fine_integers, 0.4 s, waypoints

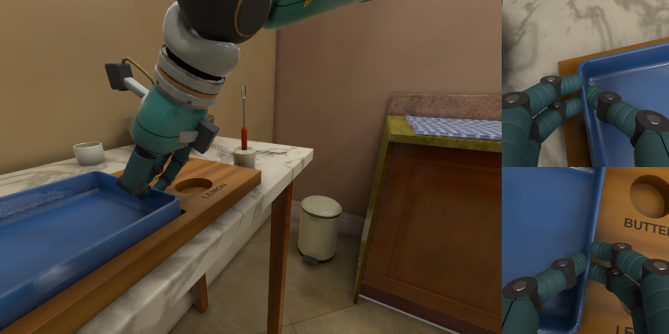R 455 -160 949, 55 15 -82, 45 -88 14, 0, tips 0 -6 145, 12 11 145, -12 8 146. L 477 106 949, 72 17 -67, 6 -98 -18, 0, tips 0 7 145, 12 -10 145, -12 -6 146. Base. Head -46 20. Camera 173 -67 1073, 65 -67 -34, -72 -70 0
45542,-16034,94888,-28906,-7706,-9452,0,0,-621,14520,1151,1132,14540,-1151,775,14599,47694,10595,94908,-27073,245,-11646,0,0,743,14481,1151,-1009,14534,-1152,-648,14580,0,0,0,-8007,3516

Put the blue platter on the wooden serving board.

45619,-16107,94680,-28954,-7708,-9401,235,0,-858,14537,1152,1393,14582,-1151,1012,14614,47702,10741,94802,-27070,237,-11611,246,0,1008,14507,1151,-1260,14581,-1151,-870,14596,-1,-4,1,-8003,3515
